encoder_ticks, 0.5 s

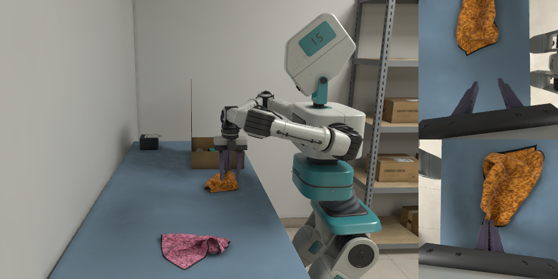R joints 111 66 -117 117 -86 80 -43, 395 -312 37, 0 0 -100, 100 1 0, 2. L joints 106 12 -97 96 -75 85 -5, 409 -6 108, 0 0 -100, -100 -5 0, 55. Torso joints 303. Base. Camera 527 1413 611, -2 -97 -24, -100 2 0
3314,2803,712,3379,1070,2953,1564,2,3251,2190,941,3137,1194,3010,1986,55,303,0,0,2048

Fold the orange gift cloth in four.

3354,2748,766,3373,1139,3011,1607,2,3232,2320,972,3229,1185,2945,1957,55,303,0,0,2048
